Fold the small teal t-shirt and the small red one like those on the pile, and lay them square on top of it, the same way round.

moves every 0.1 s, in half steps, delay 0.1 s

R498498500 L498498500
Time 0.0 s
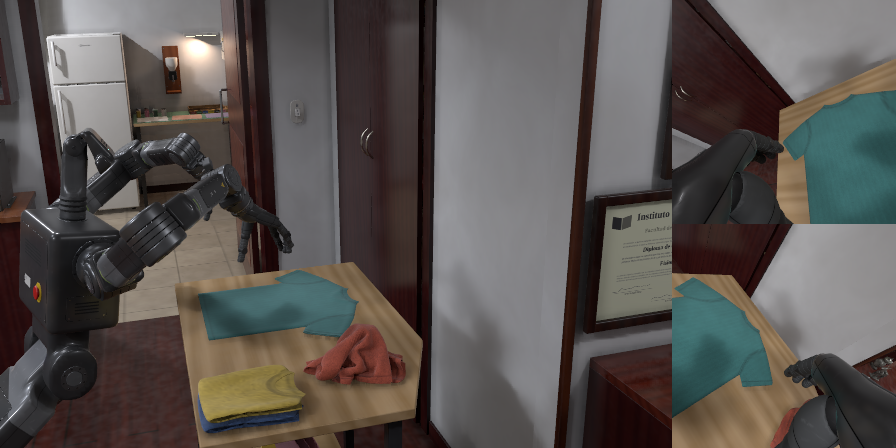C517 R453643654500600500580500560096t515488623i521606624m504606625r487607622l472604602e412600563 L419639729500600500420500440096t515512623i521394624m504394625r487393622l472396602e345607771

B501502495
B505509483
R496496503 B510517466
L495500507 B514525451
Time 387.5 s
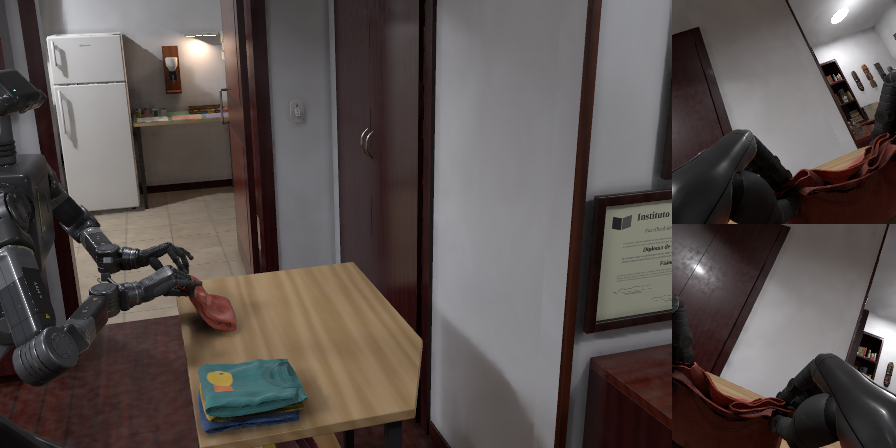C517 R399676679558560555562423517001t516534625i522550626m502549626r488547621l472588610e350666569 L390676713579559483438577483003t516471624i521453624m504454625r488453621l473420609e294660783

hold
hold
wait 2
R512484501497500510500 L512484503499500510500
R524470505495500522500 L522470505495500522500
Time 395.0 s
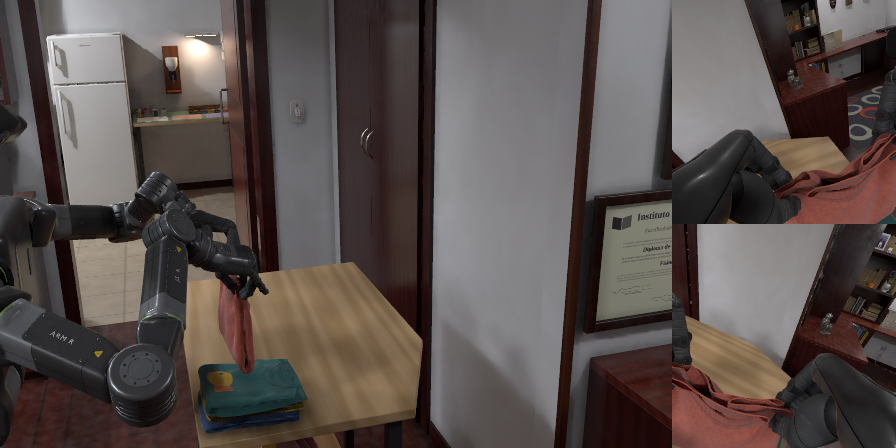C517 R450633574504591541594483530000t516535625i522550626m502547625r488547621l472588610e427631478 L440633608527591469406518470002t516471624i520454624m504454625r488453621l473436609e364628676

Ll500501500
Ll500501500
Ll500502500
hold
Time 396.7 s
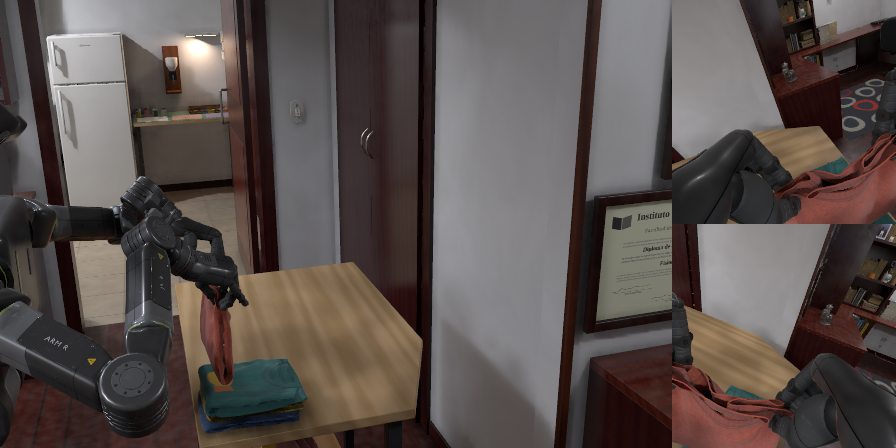C517 R440636569500592540595488528000t516535625i522550626m502547625r488547621l472588610e425634474 L430637603521592468405512472002t516471624i520454624m504454625r488453621l472442609e363629675

R481510492 L481510492
R483510492500500504500 L483510492500502504500
R483512492500500504500 L483512494
R485512492 L485514494500500504500
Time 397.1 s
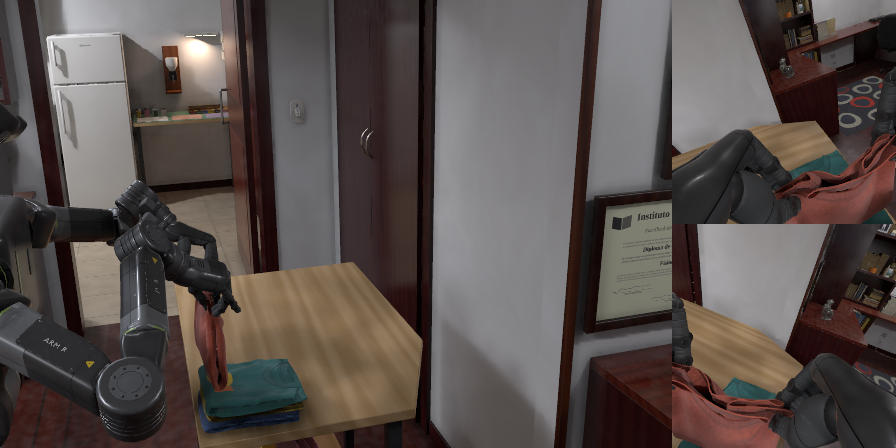C517 R437639568498592539596490528000t516535625i522550626m502547625r488547621l472588610e423635472 L427639601519592467404510472002t516471624i520454624m504454625r488453621l472442609e363631676

R487514494498500504500 L487514494498500504500
R490516497497500506500 L491514495498500504500
R492518499499500506500 L492518497499500506500
R494516497500500504500 L494516499
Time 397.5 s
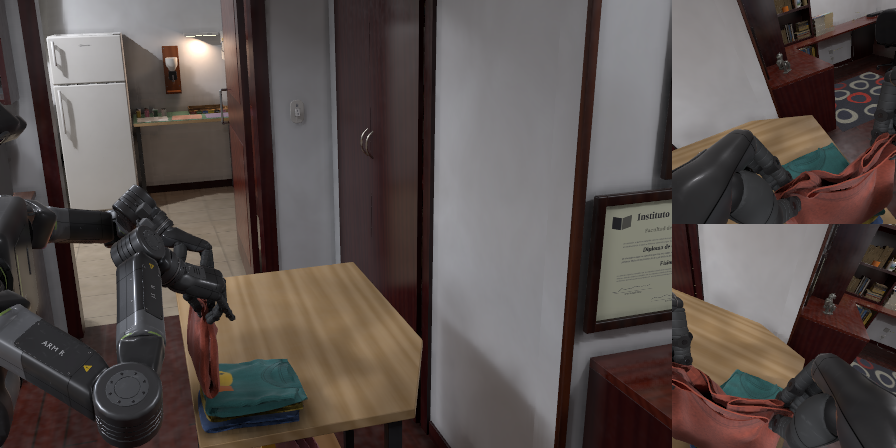C517 R434643567495593537596494528000t516535625i522550626m502547625r488547621l472588610e422637471 L424643600517592466404507472002t516471624i520454624m504454625r488453621l472442609e362633675

L496508500500500502500
hold
hold
hold
hold
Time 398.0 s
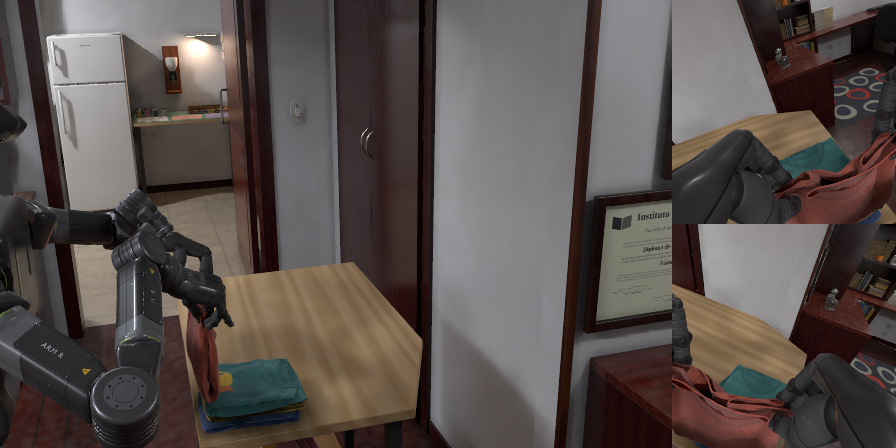C517 R434644566494593537596495528000t516535625i522550626m502547625r488547621l472588610e422637471 L424645600515593466404505472002t516471624i520454624m504454625r488453621l472442609e361633675

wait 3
R510506503499500506500 L512504503497500506500
R523512507496500514500 L523510507496500514500
R531514508496500518500 L531514508496500518500
R533514508496500516500 L533514508496500516500
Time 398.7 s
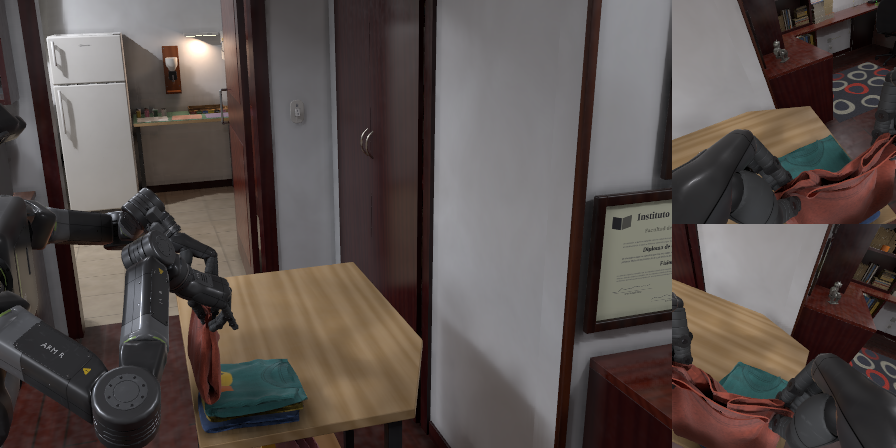C517 R437647568487593535596503528000t516535625i522550626m502547625r488547621l472588610e422637472 L428647601508593464404497472002t516471624i520454624m504454625r488453621l472442609e363633674

R533514508496500516500 L533514508494500515500
R531512510496500516500 L531512508496500516500
R531512508496500516500 L529512510496500514500
R529514508494500513500 L529514508496500514500
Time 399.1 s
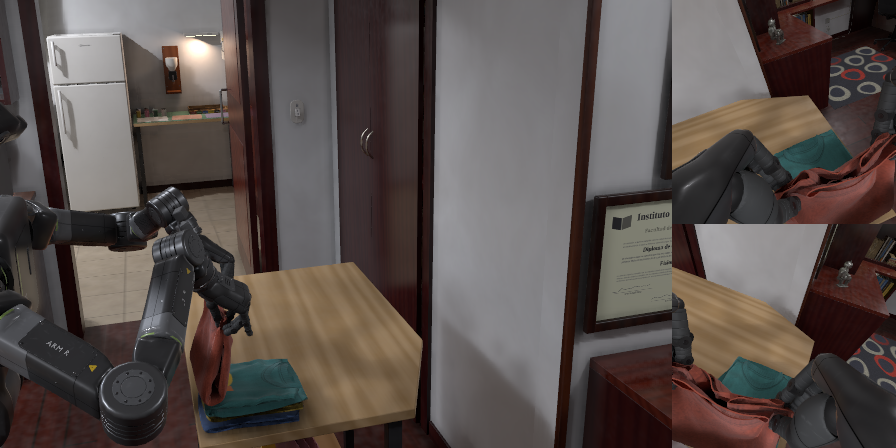C517 R444650569476591532595515528000t516535625i522550626m502547625r488547621l472588610e424637476 L434650603497592460405485473002t516471624i520454624m504454625r488453621l472442609e366633672

R529514508494500513500 L529516508496500514500e515494490
R529516508496500514500 L529516508496500514500
R529516508496502514500 L529516508496500514500
R527518507496502514500 L527516507496500514500
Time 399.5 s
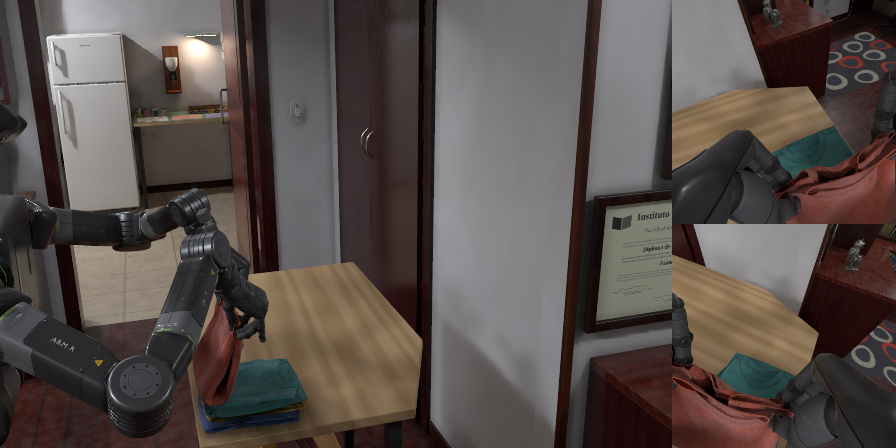C517 R450654571467590529593526527000t516535625i522550626m502547625r488547621l472588610e425637480 L441654605488590458407475473002t516471624i520454624m504454625r488453621l472442609e369633670

R529518508496500514500 L529516508496498514500
R527518507496500514500 L527518509496498514500
R527518507496500514500 L527520507496500514500
R525520507496500514500 L525520507496500514500
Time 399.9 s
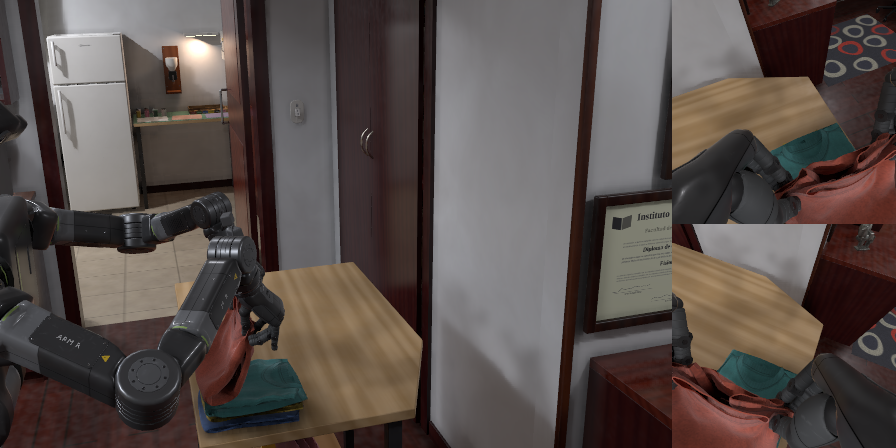C517 R456658573457586527590536526000t516535625i522550626m502547625r488547621l472588610e427637485 L446658607479587455410464474002t516471624i520454624m504454625r488453621l472442609e373633666

R524522505497500512500 L523522507496500514500
R524524505497500512500 L523524507497500512500
R521524507496500514500 L522524505497500512500
R521526507496500514500 L521524507496500514500
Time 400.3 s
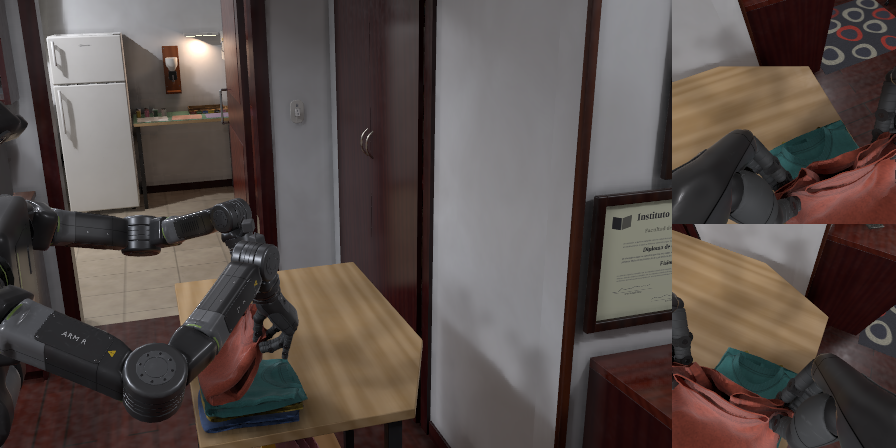C517 R461663574449582524585545525000t516535625i522550626m502547625r488547621l472588610e428637490 L451663608470583452414455475002t516471624i520454624m504454625r488453621l472442609e377633662

R521526507497500512500 L521524507496500514500
R521526507497500512500 L521526507497498512500
R520524504497502512500 L520528504497498512500
R518526504497502512500 L518528504497500512500
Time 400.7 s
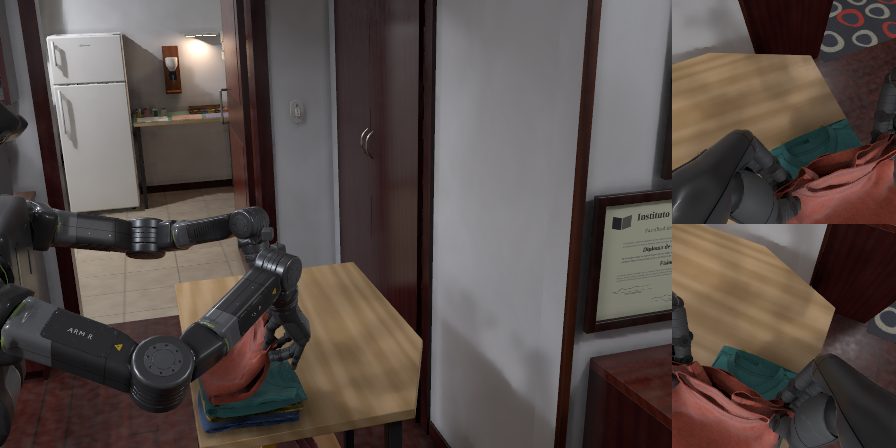C517 R466669576441578522581554524000t515535625i522550626m502547625r488547621l472588610e428636496 L456669609463578450419446476002t516471624i520454624m504454625r488453621l472442609e382634657

R516528504497500512500 L515528506499500512500
R514530504497500512500 L514528504499500512500
R514530504497500510500 L514530504497500512500
R514532504497500510500 L512532503497500510500
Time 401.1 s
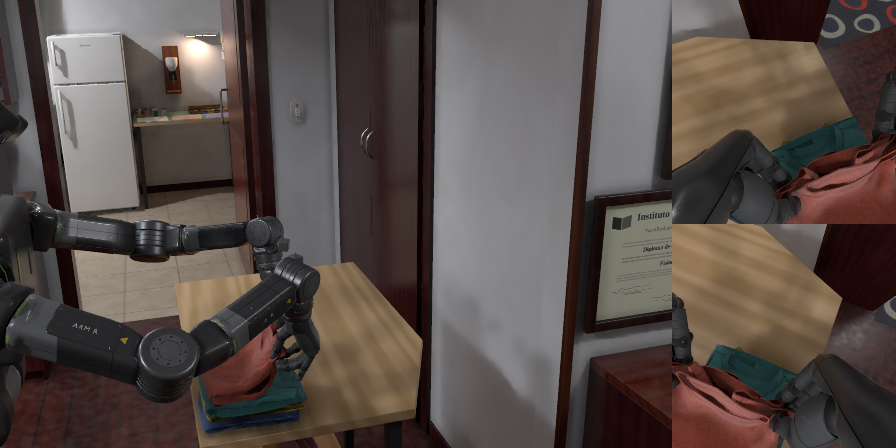C517 R469675577435573520576561522000t515535625i522550626m502547625r488547621l472588610e429636503 L459675610455573448424438478002t516471624i520454624m504454625r488453621l472442609e386634651

R512532503497500510500 L512532503497500510500
R510528503497500510500 L510528503499500510500
R506516501497500506500 L506516503
R500504500 Lt501479493i499510495
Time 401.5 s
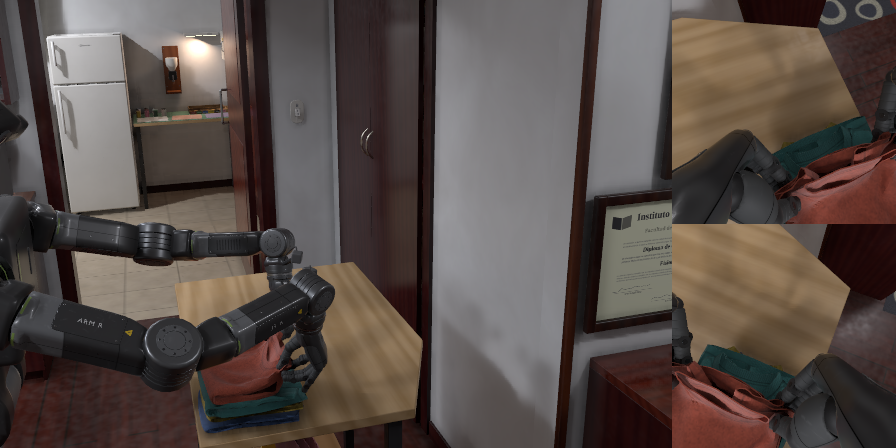C517 R471681577430569519571567521000t515535625i522550626m502547625r488547621l472588610e429635510 L461681611451569447429433479002t516471624i520454624m504454625r488453621l472442609e389633646

Lt501481494i499509496
R496498500
hold
hold
